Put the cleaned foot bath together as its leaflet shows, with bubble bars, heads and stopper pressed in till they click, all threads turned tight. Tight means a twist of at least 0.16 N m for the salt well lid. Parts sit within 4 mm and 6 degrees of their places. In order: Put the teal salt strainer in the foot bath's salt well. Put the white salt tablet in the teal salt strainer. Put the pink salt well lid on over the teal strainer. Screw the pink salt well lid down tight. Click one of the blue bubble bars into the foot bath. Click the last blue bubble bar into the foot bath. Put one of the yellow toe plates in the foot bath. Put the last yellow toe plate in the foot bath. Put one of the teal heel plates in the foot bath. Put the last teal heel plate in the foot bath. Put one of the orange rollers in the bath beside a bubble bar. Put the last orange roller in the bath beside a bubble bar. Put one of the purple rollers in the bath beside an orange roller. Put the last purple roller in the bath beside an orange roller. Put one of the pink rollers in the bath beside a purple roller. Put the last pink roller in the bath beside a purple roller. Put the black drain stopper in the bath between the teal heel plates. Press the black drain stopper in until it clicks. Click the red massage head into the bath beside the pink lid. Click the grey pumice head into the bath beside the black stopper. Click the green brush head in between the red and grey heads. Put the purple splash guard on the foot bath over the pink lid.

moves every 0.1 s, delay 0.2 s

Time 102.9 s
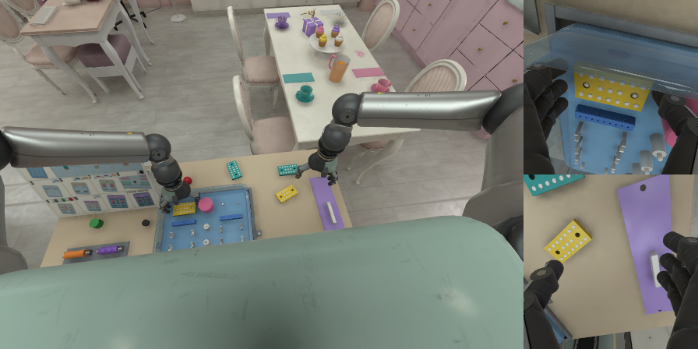C562 R549662335500600499600500496103t500439646i523560647m500560647r477559647e614560313 L423678315487599490597515520088t500553645i523450647m500447646r477446646e382561295

R462528497498477499500 L499478501500494499500t500500501m500500501r500500501
R465527496499480499500 L499474502501482498500t500505500i500495500m500495500r500495500
R473524496500485500500 L496472504502473498500t500509500i500490500m500491500r500492500
R484520497500491500500 L494476505503469498500t500510499i500489500m500491499r500492500
R494513498 L492481508503468499500i500493500
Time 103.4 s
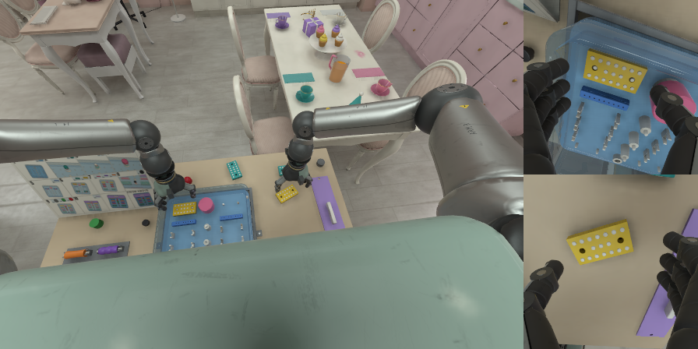C562 R530677333503600496594499535103t500439646i523560647m500560647r477559647e593569324 L423666316491599490592513538088t500553645i523449647m500448647r477447647e378555291

R498505499 L491485511503468499500t500504500m500497500
R500501500500500501500 L489488513504467499500t500502500e491494489
Re499498501 L487492514504467500500
L486495515504468500500
L484497516504467500500
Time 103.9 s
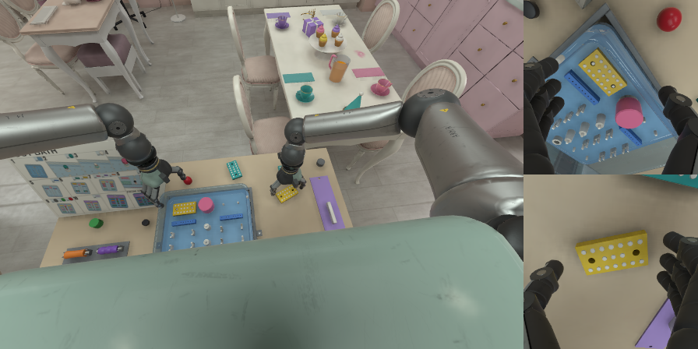C562 R527682333503600495592499540103t500439646i523560647m500560647r477559647e587573325 L417656322499600493553506585104t500561645i523440647m500440647r477440647e371550283

L484500516504470501500
L487501515503477501500
L492500510502485501500
L497499504
hold
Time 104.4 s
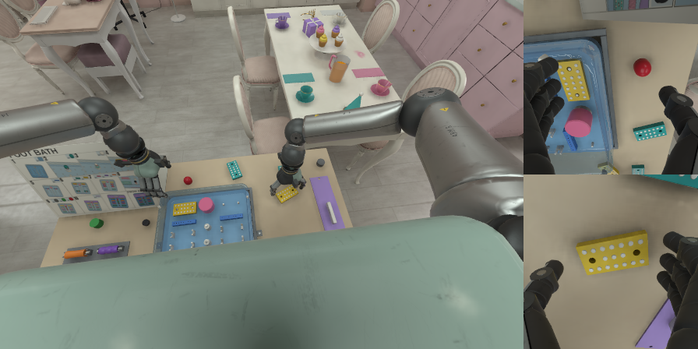C562 R527682333503600496592499540103t500439646i523560647m500560647r477559647e587573325 L409657331500600499502501600104t500562645i523440647m500440647r477440647e369552280

L501499499500500500500
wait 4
R502499499 L502500499
hold
hold
R501500499
